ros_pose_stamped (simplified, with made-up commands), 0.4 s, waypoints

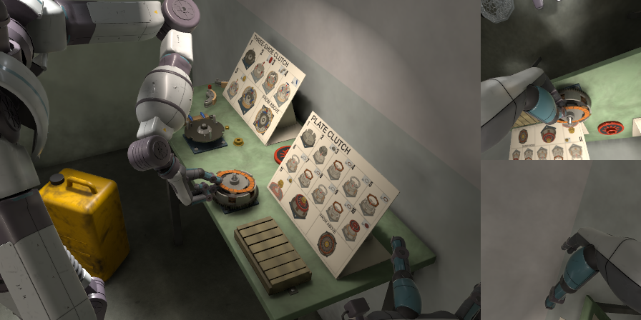R 700 -599 1232, 66 74 11, 74 -62 -24, 119, tips 21 -14 152, 30 130 154, 6 130 155. L 482 55 919, 94 22 -27, 20 27 94, 0, tips 22 -48 152, 25 -66 154, 9 -56 78. Camera 264 -1004 1827, 21 77 -61, 96 -26 0
right_pose: {position: {x: 0.7001, y: -0.5994, z: 1.2316}, orientation: {x: -0.638, y: -0.198, z: -0.636, w: 0.386}}
right_gripper: {position: 0.1190}
right_thumb: {thumb_x: 0.0213, thumb_y: -0.0136, thumb_z: 0.1519}
right_index: {index_x: 0.0299, index_y: 0.1296, index_z: 0.1536}
right_middle: {middle_x: 0.0058, middle_y: 0.1303, middle_z: 0.1545}
left_pose: {position: {x: 0.4824, y: 0.0550, z: 0.9191}, orientation: {x: 0.421, y: 0.676, z: 0.431, w: 0.425}}
left_gripper: {position: 0.0000}
left_thumb: {thumb_x: 0.0216, thumb_y: -0.0482, thumb_z: 0.1522}
left_index: {index_x: 0.0249, index_y: -0.0657, index_z: 0.1543}
left_middle: {middle_x: 0.0089, middle_y: -0.0562, middle_z: 0.0782}

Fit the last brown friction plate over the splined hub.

right_pose: {position: {x: 0.6999, y: -0.5994, z: 1.2317}, orientation: {x: -0.638, y: -0.198, z: -0.636, w: 0.386}}
right_thumb: {thumb_x: 0.0212, thumb_y: -0.0135, thumb_z: 0.1519}
left_pose: {position: {x: 0.4823, y: 0.0549, z: 0.9215}, orientation: {x: 0.421, y: 0.676, z: 0.431, w: 0.425}}
left_thumb: {thumb_x: 0.0215, thumb_y: -0.0470, thumb_z: 0.1523}
left_index: {index_x: 0.0249, index_y: -0.0658, index_z: 0.1535}
left_middle: {middle_x: 0.0089, middle_y: -0.0562, middle_z: 0.0786}
